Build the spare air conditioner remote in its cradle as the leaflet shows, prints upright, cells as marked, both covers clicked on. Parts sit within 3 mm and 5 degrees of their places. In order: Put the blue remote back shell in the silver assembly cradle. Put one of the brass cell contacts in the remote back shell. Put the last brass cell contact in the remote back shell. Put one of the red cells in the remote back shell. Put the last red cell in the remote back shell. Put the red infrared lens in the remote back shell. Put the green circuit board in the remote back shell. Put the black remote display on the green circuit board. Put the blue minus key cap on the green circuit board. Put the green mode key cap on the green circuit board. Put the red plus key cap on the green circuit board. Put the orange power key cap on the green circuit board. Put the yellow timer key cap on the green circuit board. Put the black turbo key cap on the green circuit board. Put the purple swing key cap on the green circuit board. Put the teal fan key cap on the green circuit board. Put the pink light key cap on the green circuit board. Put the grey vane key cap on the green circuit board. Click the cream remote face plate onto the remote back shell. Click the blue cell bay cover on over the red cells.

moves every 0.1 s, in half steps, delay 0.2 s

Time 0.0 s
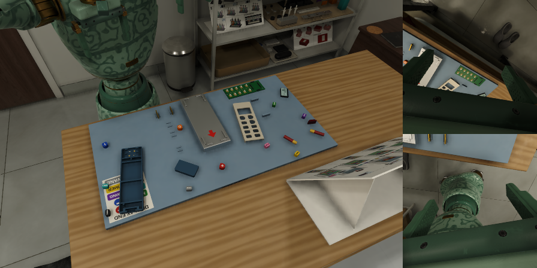C552 R431606411500600501426500432110e371567376 L492604466501600500573499568110e528557528

hold
B501501498
B504503495
R500500500 L500500500 B508505490
B511507484
B514509479
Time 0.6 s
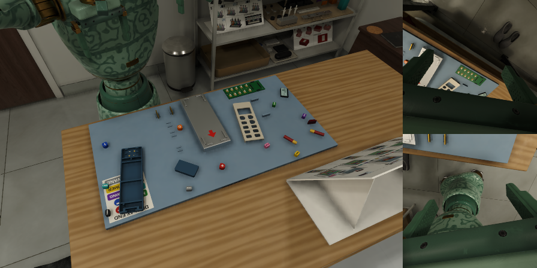C552 R432606411500600501426500433110e371567376 L493604465501600500574499567110e529557527

B518511475
B521513471
B522514468
B524515466
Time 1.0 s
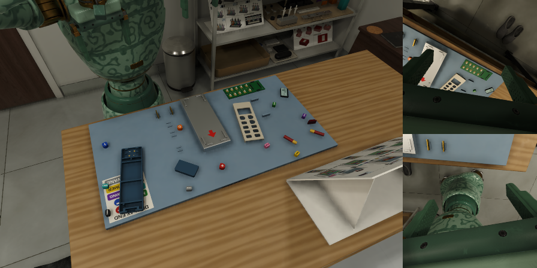C552 R433606406500600501421500438110e370567376 L498604457501600500578499562110e537557517

B525515466
B525515466
B524515467
B522515468
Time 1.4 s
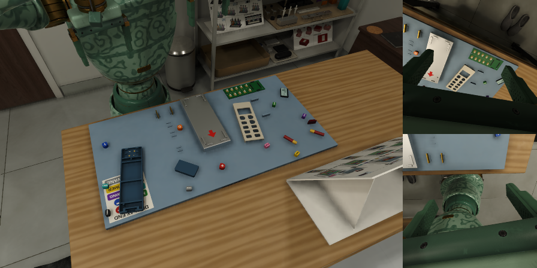C552 R434606400500600501416500446110e369567376 L504604443501600500584500554110e548557500

R499498503 L499498503 B520513471
B518511474
B515510479
B512508483
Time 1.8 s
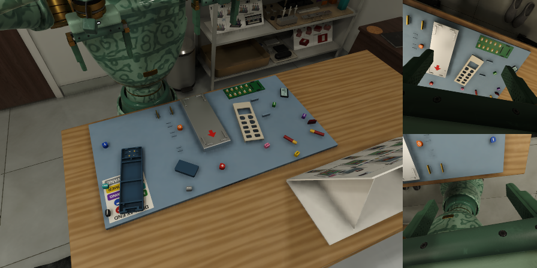C552 R435606394500600501411500454110e367567376 L508604431501600500589500546110e558557482

B508505488
B504502494
hold
hold
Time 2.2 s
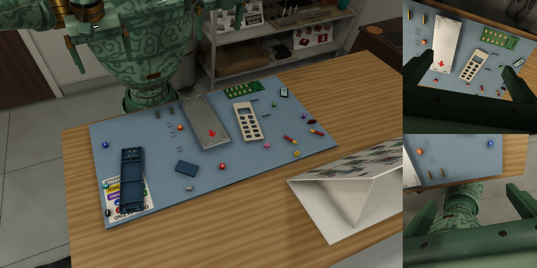C552 R435606391500600501409500459110e366567376 L510604424500600500591500542110e562557472

hold
hold
hold
L498500501
R500510500e500510496 L500510500e499502503
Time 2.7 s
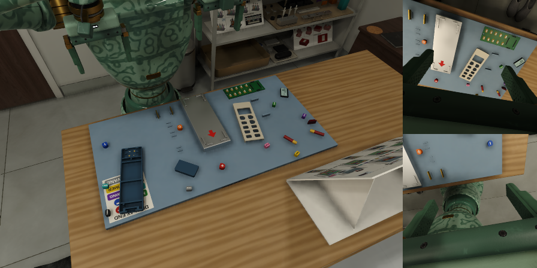C552 R434606391500600501409500459110e366567376 L509604424501600500591500542110e563557472

R501526497e503528490 L502526499e499510503
R501540497e505544485 L503540497e502522499
R501550497503500501500e506550483 L501550497503500501500e505530496
R500552500e505550481 L500552500e506534493
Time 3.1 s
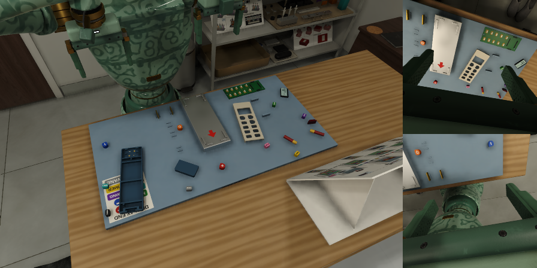C552 R434610391500600501409500459110e366570375 L510608424501600500591500542110e562558472

R498542501e504544483 L500542500500500500500e505530496
R498536501e505540485 L500534500e500520500
R499532503e505538485 L499532503e492508507
R501536502e507542484 L501542497503500501500e493512505
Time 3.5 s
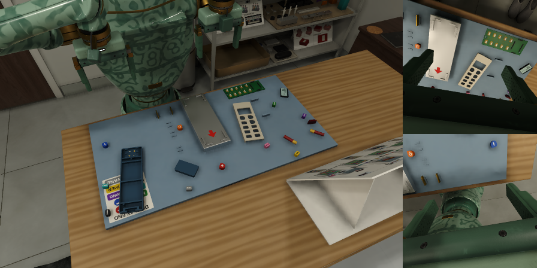C552 R435621390499600502409500459110e367580371 L510618423500600501591500542110e563565471

R500538500e506544483 L505550490e499528492
R498540501500500500500e506548483 L507556484505500502500e509544479
R497538503e508546482 L508554486506500504500e511550474
R498528505e509538484 L506542489505500502500e510544481
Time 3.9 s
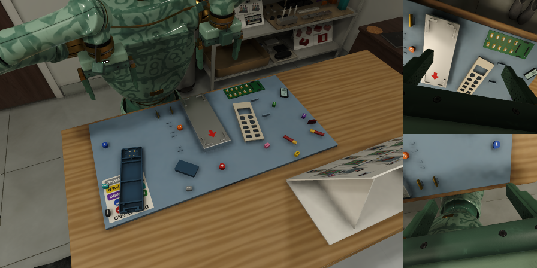C552 R435629390499600502409500459110e369589368 L510628422500600502591499541110e563569471

R498512505497500499500e506524489 L502522495e505530490
hold
L499498503
hold
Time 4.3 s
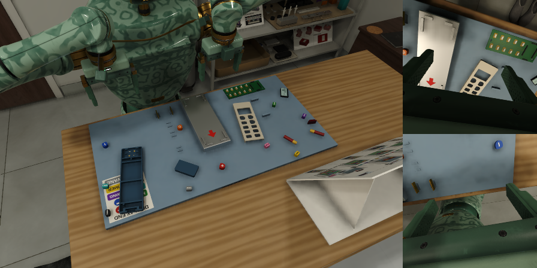C552 R434634391500600500409500459110e370597365 L511636420498600506591500541110e565578467

hold
hold
L500500500
L499500498498500501500
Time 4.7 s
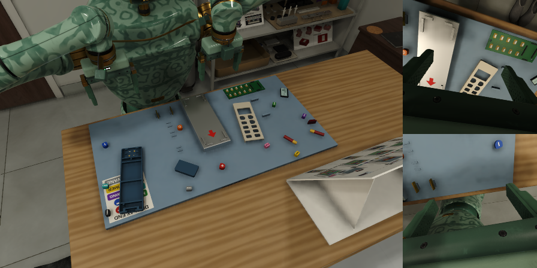C552 R434634391500600501409500459110e370597365 L511636420498600506591499541110e565578467

L499502492494502502500
L498502484491504504500e503502503
L499500477487506505500e500498506
L499500470485510506500e503500507
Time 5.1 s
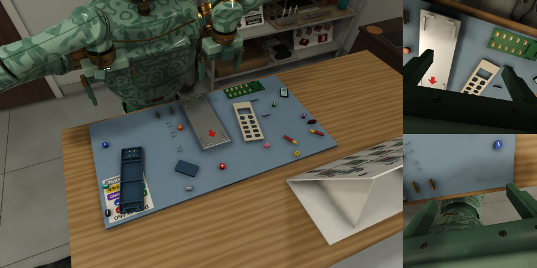C552 R434634391500600501409500459110e370597365 L511636418497600503591502540110e565579467

L500500461481512507500e505504507
L501498452475514508500e506504509
L501494448470516505500e506504510
L501490442465518505500e509506512
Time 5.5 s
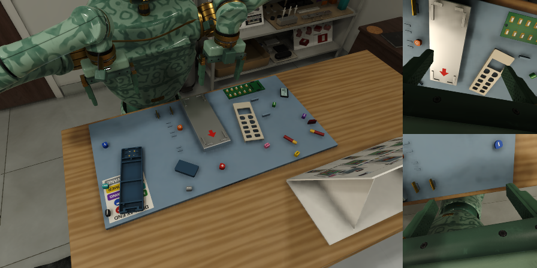C552 R434634391500600501409500459110e370597365 L511636411492599491594511533110e565579468

L504486434460522503500e510508513
L508480428455528500500e510510515
L509470425449532496500e511510517
L509462424444534494500e512510519
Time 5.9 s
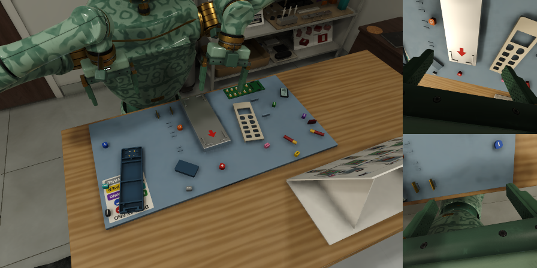C552 R434634391500600501409500459110e370597365 L512634397486593467597519513110e567580470

L509452425440536489500e510510520
L510444427435540483500e510512520
L510434434431544473500e512514519
L508426443427546467500e511516517
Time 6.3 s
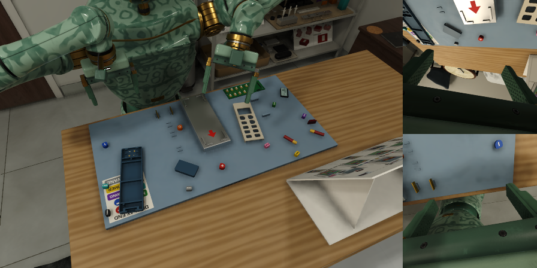C552 R434634391500600501409500459110e370597365 L514626381478575437597512480110e569582473

L504420455424546461500e511514522
L498418468422546455500e511514522
L494418485418548450500e511516523
L487422505416548445500e511516523
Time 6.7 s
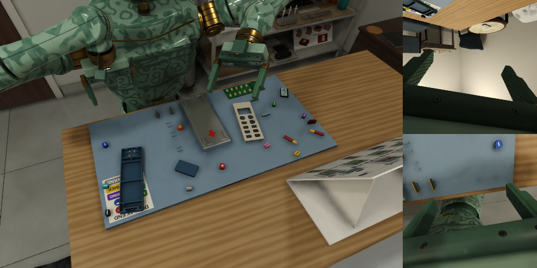C552 R434634391500600501409500459110e370597365 L515610369467542415582468452110e571585477

L482432524414546439500
L476444542414546435500
L473462558414548435500e509516522
L468480573414548435500e508516520
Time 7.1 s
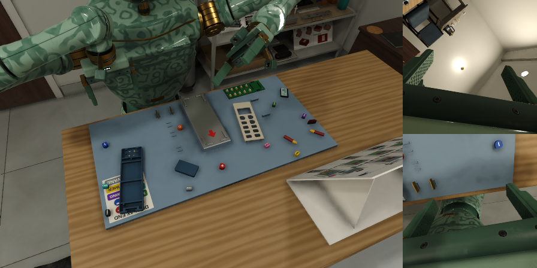C552 R434634391500600501409500459110e370597365 L512595371446507416539414468110e573588481

L467496580415548437500e508518514
L472514576425548441500
L479528562442546445500
L487538548457544446500e501502480
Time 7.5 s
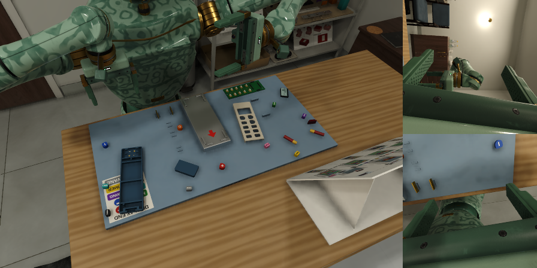C552 R434634391500600501409500459110e370597365 L505592386419494441490403523110e575591486

L496548534468540446500e501500474
L509558522476536445500e501504470
L521566515482532445500e500502472
L536570509489526444500e498500473
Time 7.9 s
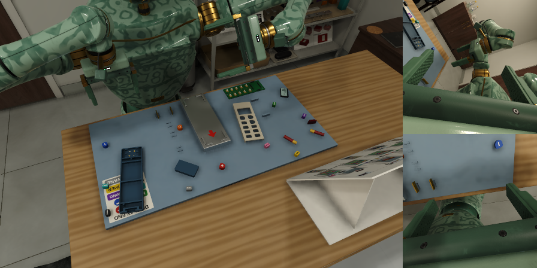C552 R434634391500600501409500459110e370597365 L504602395407516467467425557110e576593483

L548570503493522445500e497500471
L559568498498518445500e499506470
L568564493500514446500e500508472
L575558490503508447500e498504473
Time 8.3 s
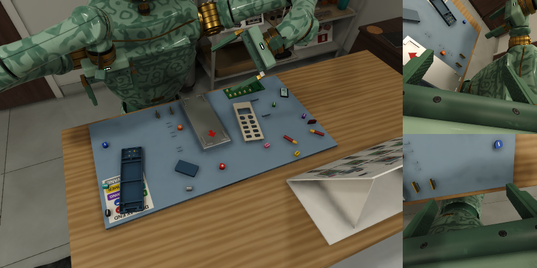C552 R434634391500600500409500459110e370597365 L513617396416550482453446570110e576594477

L578550491506504450500e497502475
L582542489509500451500e497504475
L584536489508496456500e499510477
L582530489509492458500e499508481
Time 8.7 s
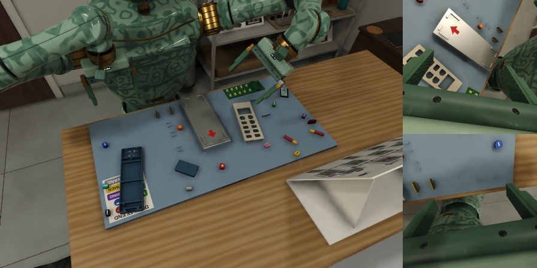C552 R434634391500600501409500459110e370597365 L529629394439578488440464572110e575595472

L578522491511490461500e498508477
L574516490510488466500e498508477
L568514493509486468500e497504482
L563508497508486471500e498504484
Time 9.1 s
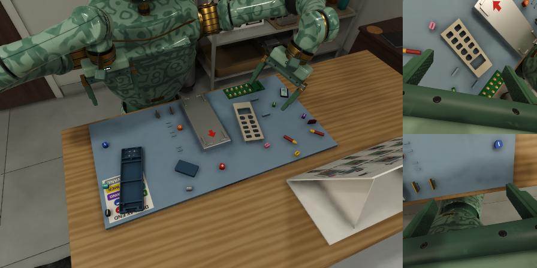C552 R434634391500600501409500459110e370597365 L547635392465593492428479566110e575597467

L558504499509486475500e499508486
L551504497508484477500e499508486
L542504498507484480500e499508487
L537500501505486485500e500506489
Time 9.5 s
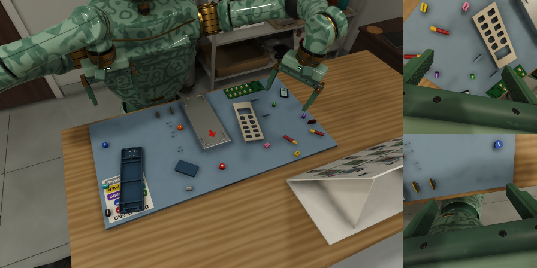C552 R434634391500600501409500459110e370597365 L561637391484599496418490556110e575599464

L531500503504488488500e500502494
L527500502504490488500e500500494
L520498501505492490500e500502494
L515498500502494495500e500502496
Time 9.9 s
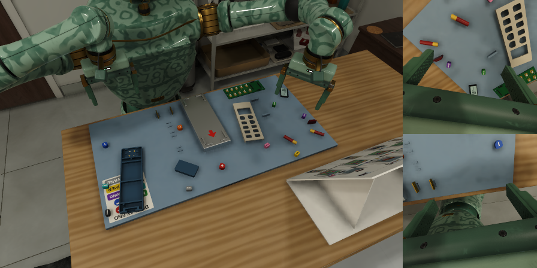C552 R434634391500600501409500459110e370597365 L569637391496600498412497547110e575600462

L509500501501496497500e501502497
L505498502501498497500e500500500
Le500500500
hold
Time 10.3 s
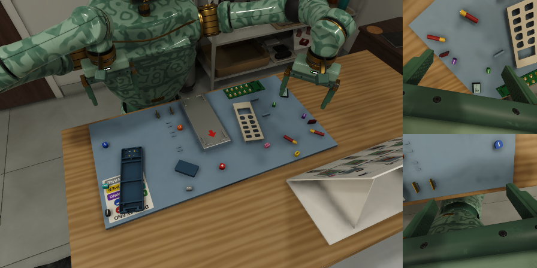C552 R434634391500600501409500459110e370597364 L572637391499600500410500544110e575601461

hold
R504498488500502500462 L513504495500500500460
R507498469500506500500 L531512490500500500460
R516500442500512500500 L557532480499500498460
R524502418500516500500 L576552474499500498477
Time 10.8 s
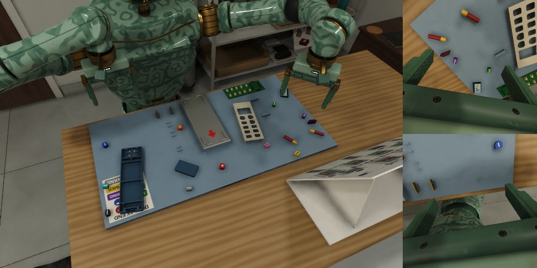C552 R435634390500600501409500459092e370598364 L573637391500600500410500544108e574601460

R527510404500518500500 L574568475
R528522397497518499500 L559572481
R528546397497520499500 L534556489
R528568401497520499500 L513536495
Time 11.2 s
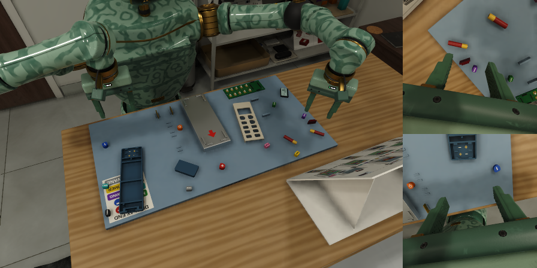C552 R439635373500600502405500469072e370598364 L587648386500600501410500544054e574605456

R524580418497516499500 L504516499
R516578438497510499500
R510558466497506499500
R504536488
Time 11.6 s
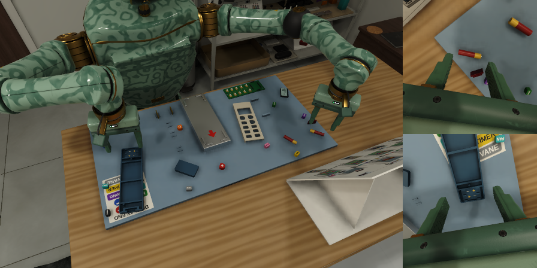C552 R444648353500600502402500483072e374605361 L591657384500600501410500544054e574610454

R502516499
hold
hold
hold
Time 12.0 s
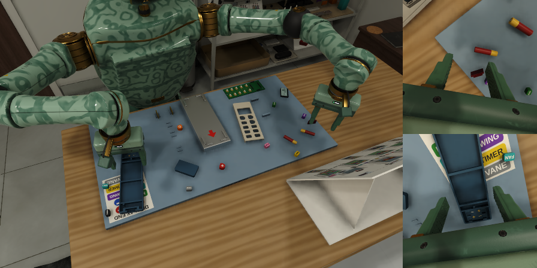C552 R445657348500600501401500485072e375610359 L591657384501600501410500544054e574610454

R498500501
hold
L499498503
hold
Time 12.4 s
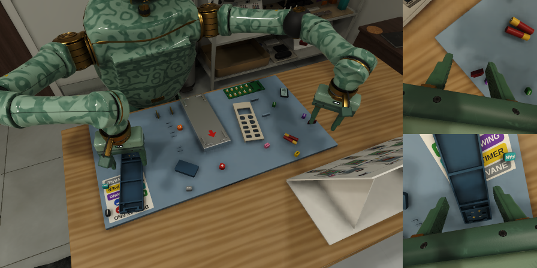C552 R445657348500600500401500485072e375610359 L591657384501600500410500544054e574610454

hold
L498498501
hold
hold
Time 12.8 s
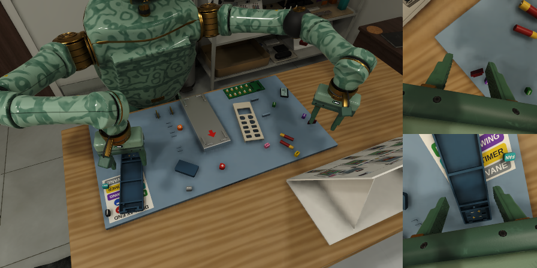C552 R445657348500600500401500485072e375610359 L591657385501600501410500544054e574610454

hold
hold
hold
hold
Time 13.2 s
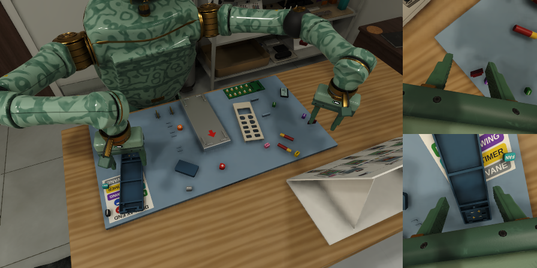C552 R445657348500600500401500485072e375610359 L591657385501600501410500544054e574610454

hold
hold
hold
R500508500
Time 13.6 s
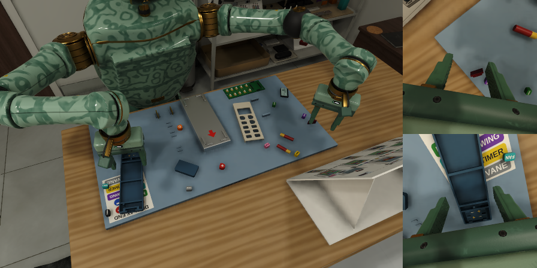C552 R445657348500600500401500485072e375610359 L591657385501600500410500544054e574610454

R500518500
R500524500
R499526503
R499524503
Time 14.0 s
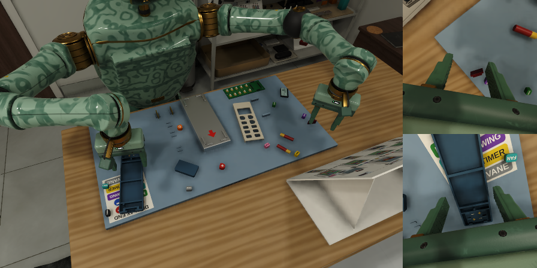C552 R445659348500600500401500485072e375611359 L591657385501600500410500544054e574610454

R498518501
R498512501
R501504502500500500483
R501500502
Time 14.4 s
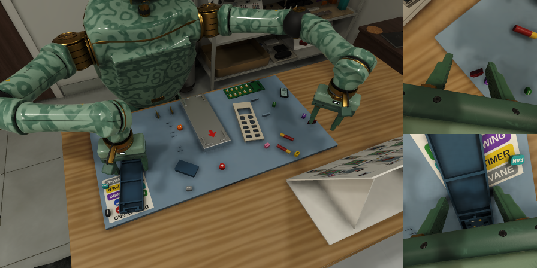C552 R445665348500600500401500485072e375614359 L591657385501600501410500544054e574610454

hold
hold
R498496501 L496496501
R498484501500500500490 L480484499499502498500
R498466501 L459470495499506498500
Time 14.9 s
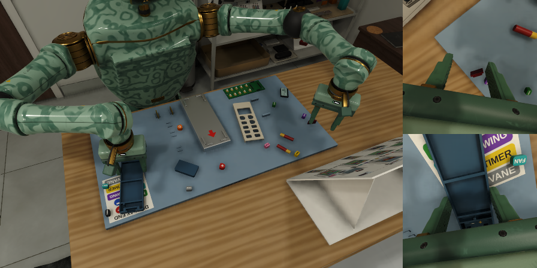C552 R445666348500600500401500485061e375614359 L591657385501600500410500544054e574610454

R499444503 L424470487500510500500
R501432504 L398482482501512502500
R515446518500498500500 L404502484500512500500
R531470535498496501500 L427518488500508500500
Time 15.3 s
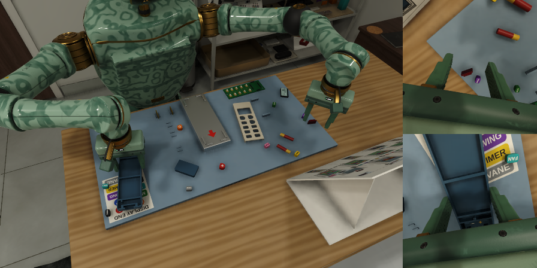C552 R445659348500600500401500485061e375611359 L582652383501600500412501547054e574608454

R552488557498494501500 L461526494
R568496574500490500500 L485524500501502502500
R576500584502490499500 L496512501
R579498587502490499500
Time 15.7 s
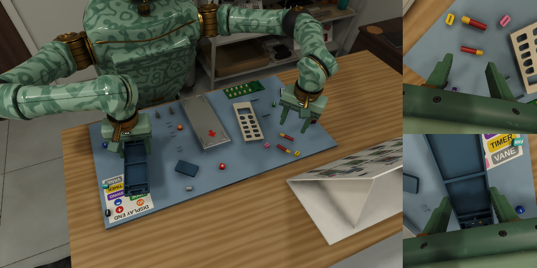C552 R452651355500600500402500483061e382606359 L566655380502600500415501552054e573609451

R580500589501490497500e593508502
R580500589501490497500e595510508 Le500506500
R579500587501490497500
R579500585502490499500
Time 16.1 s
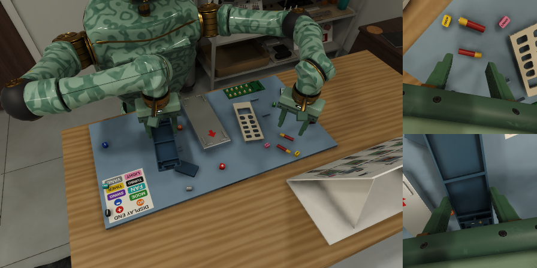C552 R469651373499600500403499475061e400605358 L566657380501600500415501553054e573610451

R578498583502490499500
R572502579499490498500
R556514562499492498500
R538528541501494497500
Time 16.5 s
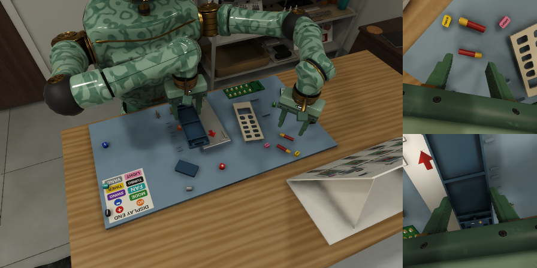C552 R487651391499600500405499468061e422605364 L566657380501600500415501553054e573611451

R519530521
R505524507e506526498
R498512501
R498504501
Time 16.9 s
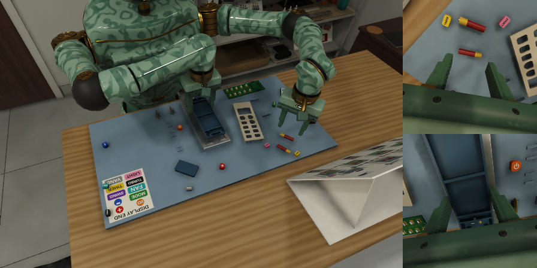C552 R496656400500600500407500464061e433608368 L566657380501600500415501553054e573611451

hold
hold
hold
hold
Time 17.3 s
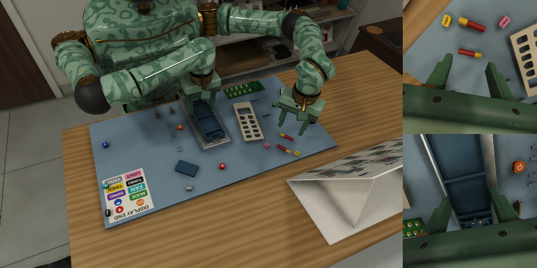C552 R496658400500600500407500464061e433610368 L566657380501600500415501553054e573610451

hold
R498496501
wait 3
R500502500
R499506498498502501500
R499508498
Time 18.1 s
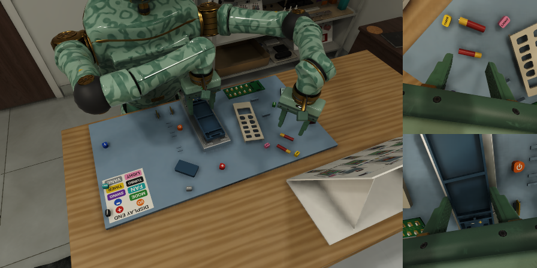C552 R496658400500600500407500464061e432610368 L566657380501600500415501553054e573610451

R498508501
R498508501
R498508501
hold
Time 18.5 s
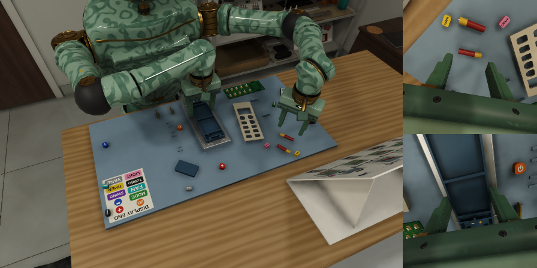C552 R496660400500600500406499465061e433610368 L566657380501600500415501553054e573610451

hold
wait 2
R501500502500500500514
R501500502500500500509
R498500501
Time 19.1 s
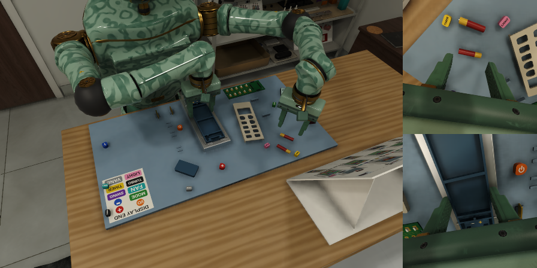C552 R496660400500600500406500465061e432611367 L566657380501600500415501553054e573610451

hold
R498490501
R501476502
R501462502
